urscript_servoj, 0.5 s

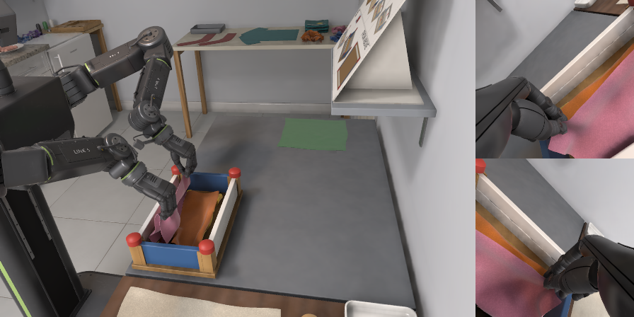R joints 113 34 -120 122 56 -64 96, 494 -82 129, 2 0 -100, 100 7 2, 0, tips 13 38 105, 18 46 107, 2 40 105, -11 38 103, -23 40 91. L joints 114 35 -122 126 54 -68 103, 479 97 120, 2 0 -100, -100 -2 -2, 0, tips 13 -34 105, 19 -42 106, 3 -41 106, -10 -38 103, -24 -40 91. Torso joints 643. Base. Camera 871 -741 713, -23 82 -52, 97 23 -7
servoj([1.9804, 0.5977, -2.0934, 2.1337, 0.9803, -1.1194, 1.6704]) # right
rq_move(255) # right
set_thumb([0.013, 0.038, 0.105]) # right
set_index([0.018, 0.046, 0.107]) # right
set_middle([0.002, 0.040, 0.105]) # right
set_ring([-0.011, 0.038, 0.103]) # right
set_little([-0.023, 0.040, 0.091]) # right
servoj([1.9870, 0.6191, -2.1250, 2.2026, 0.9477, -1.1840, 1.7890]) # left
rq_move(255) # left
set_thumb([0.013, -0.034, 0.105]) # left
set_index([0.019, -0.042, 0.106]) # left
set_middle([0.003, -0.041, 0.106]) # left
set_ring([-0.010, -0.038, 0.103]) # left
set_little([-0.024, -0.040, 0.091]) # left
set_torso([0.643])
set_base([0.000, 0.000, 0.0000])

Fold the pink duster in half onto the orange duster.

servoj([1.9238, 0.5726, -2.1220, 2.0810, 0.8659, -1.0955, 1.7201]) # right
set_thumb([0.017, 0.067, 0.088]) # right
set_index([0.016, 0.024, 0.097]) # right
set_middle([0.004, 0.032, 0.100]) # right
set_ring([-0.011, 0.039, 0.102]) # right
set_little([-0.023, 0.039, 0.091]) # right
servoj([1.9400, 0.5888, -2.1697, 2.1416, 0.8361, -1.1506, 1.8282]) # left
set_thumb([0.017, -0.066, 0.088]) # left
set_index([0.015, -0.023, 0.097]) # left
set_middle([0.004, -0.031, 0.101]) # left
set_little([-0.023, -0.040, 0.091]) # left
